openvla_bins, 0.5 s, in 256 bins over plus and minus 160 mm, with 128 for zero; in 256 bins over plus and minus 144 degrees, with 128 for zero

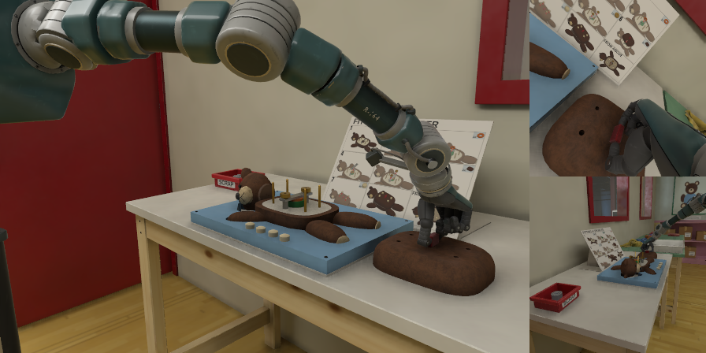R 325 130 771, 1 98 19, 74 -13 66, 19, tips 17 22 106, 17 68 107, 6 44 74, -10 41 66, -21 39 59. Base. Camera 308, -2 -98 -20

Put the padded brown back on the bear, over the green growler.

127 84 120 128 128 128 4 129 133 128 128 124 127 128 128 124 128 128 124 128 128 125 128 128 128
